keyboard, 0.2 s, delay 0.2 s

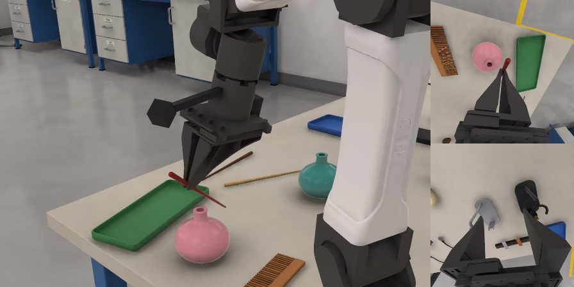R 472 290 1048, 4 100 -2, -84 2 -53, 75. L -47 300 653, -24 97 5, -67 -21 71, 4. Camera 1206, -2 36 93, 100 5 0

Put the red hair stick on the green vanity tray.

L> a12 f10 w12 i5 q2 l6 x4
